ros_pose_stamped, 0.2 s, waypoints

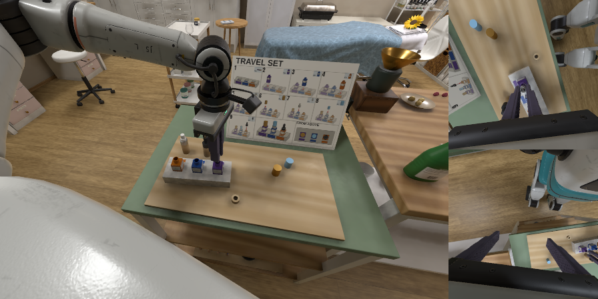R 298 -224 348, 0 0 -100, 0 100 0, 128. L 419 202 123, -1 0 -100, -99 -10 0, 15. Base. Head 27 48. Camera 140 36 505, 60 30 -74, 45 -89 0
right_pose: {position: {x: 0.2984, y: -0.2238, z: 0.3477}, orientation: {x: 0.000, y: 1.000, z: 0.000, w: 0.000}}
right_gripper: {position: 0.1280}
left_pose: {position: {x: 0.4195, y: 0.2016, z: 0.1233}, orientation: {x: 0.742, y: -0.670, z: -0.003, w: 0.000}}
left_gripper: {position: 0.0154}
base: {forward: 0.0000, left: 0.0000, turn_left: 0.000}
head: {pan: 0.471, tilt: 0.839}

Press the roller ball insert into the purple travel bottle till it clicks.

right_pose: {position: {x: 0.2984, y: -0.2238, z: 0.3476}, orientation: {x: 0.000, y: 1.000, z: 0.000, w: 0.000}}
left_pose: {position: {x: 0.4189, y: 0.2010, z: 0.1208}, orientation: {x: 0.741, y: -0.671, z: -0.003, w: 0.000}}
left_gripper: {position: 0.0000}
base: {forward: -0.0001, left: 0.0000, turn_left: 0.000}
head: {pan: 0.470, tilt: 0.839}
